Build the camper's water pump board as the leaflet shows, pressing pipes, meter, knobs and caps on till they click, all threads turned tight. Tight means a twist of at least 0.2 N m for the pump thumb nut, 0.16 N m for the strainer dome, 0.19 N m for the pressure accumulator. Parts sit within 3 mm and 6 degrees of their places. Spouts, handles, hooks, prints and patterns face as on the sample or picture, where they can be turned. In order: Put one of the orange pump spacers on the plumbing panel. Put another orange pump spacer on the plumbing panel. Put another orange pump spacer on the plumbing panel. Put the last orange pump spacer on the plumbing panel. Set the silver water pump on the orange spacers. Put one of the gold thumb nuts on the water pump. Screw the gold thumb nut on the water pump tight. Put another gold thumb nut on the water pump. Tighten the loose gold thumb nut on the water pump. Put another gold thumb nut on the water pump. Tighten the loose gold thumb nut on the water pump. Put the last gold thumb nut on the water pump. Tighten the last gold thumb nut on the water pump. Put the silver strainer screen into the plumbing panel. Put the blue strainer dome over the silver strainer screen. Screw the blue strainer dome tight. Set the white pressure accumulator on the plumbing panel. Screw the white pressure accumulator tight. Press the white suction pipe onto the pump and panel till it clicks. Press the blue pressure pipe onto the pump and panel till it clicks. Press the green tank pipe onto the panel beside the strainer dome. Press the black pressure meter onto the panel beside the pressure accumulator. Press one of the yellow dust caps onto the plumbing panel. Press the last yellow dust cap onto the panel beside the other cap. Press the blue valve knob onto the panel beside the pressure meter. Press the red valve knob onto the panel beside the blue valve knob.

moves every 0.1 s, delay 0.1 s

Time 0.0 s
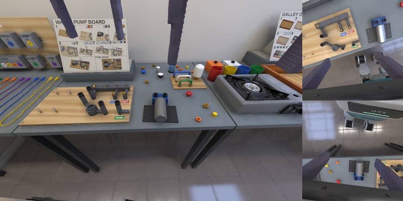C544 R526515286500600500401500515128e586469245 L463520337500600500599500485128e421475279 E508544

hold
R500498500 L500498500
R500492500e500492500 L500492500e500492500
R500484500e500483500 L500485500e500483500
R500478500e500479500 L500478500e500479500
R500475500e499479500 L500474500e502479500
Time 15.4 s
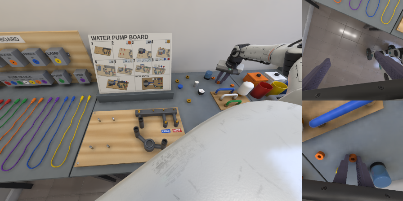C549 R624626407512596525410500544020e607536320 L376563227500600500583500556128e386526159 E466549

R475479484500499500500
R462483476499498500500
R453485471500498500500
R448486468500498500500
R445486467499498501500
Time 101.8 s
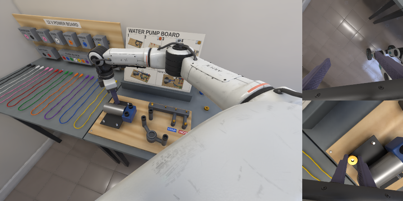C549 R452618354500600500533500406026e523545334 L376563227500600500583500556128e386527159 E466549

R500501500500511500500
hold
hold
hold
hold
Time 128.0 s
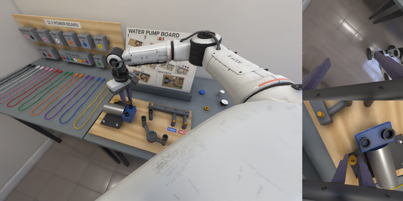C549 R469617349500600501421500438024e543538340 L376563227500600500583500556128e385527159 E466549

R500503500499559500500
R500503500500559500500
R500503500500558500500
R500503500500558500500
R500503500500559500500
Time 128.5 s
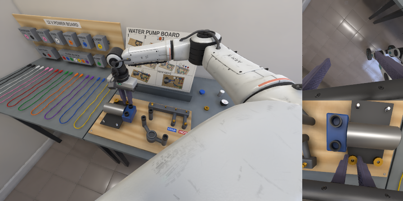C549 R469617349500600500410500543024e542537340 L376563227500600500583500556128e385527159 E466549

R500503500500559500500e500498500
R500503500500559500500
R500503500500558500500
R500503500500558500500
R500503500500559500500
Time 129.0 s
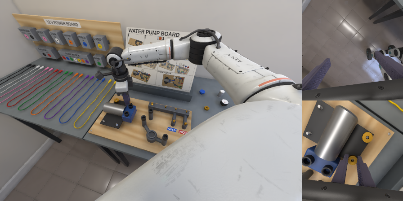C549 R469617349500600500498500600024e542537340 L376563227500600500583500556128e385527160 E466549

R500503500500559500500
R500503500500558500500
R500503500500558500500
R500503500500559500500e501498500
R500503500500559500500
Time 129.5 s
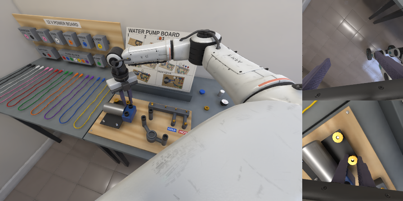C549 R469617349500600500589500546024e542537340 L376563227500600500583500556128e385527160 E466549

R500503500500558500500
R500503500500558500500
R500503500500559500500
R500503500500559500500
R500503500500556500500
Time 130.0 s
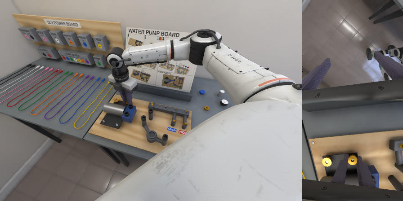C549 R469617349500600500580500440024e542537340 L376563227500600500583500556128e385527159 E466549

R500503500500546500500
R500503500500533500510
R500503500500518500500e500497500
hold
hold
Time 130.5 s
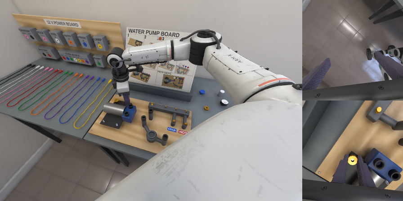C549 R469617349500600500520500402024e542537340 L376563227500600500583500556128e385527159 E466549

R500500500500501500500
hold
hold
hold
R500500500500475500500
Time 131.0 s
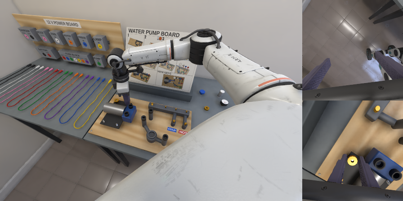C549 R469618349500600500518500402034e542537339 L376563227500600500583500556128e386527159 E466549

R500500500500450500500
R500500500500442500500
R500500500500441500500
R500500500500441500500
R500500500500442500500
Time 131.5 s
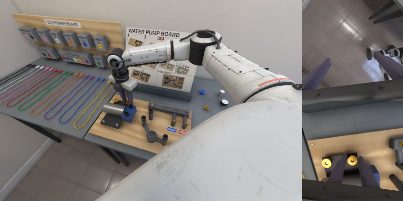C549 R469618349500600500590500457034e542537339 L376563227500600500583500556128e386527159 E466549

R500500500500442500500
R500500500500441500500
R500500500500441500500e500497500
R500500500500442500500
R500499500500442500500
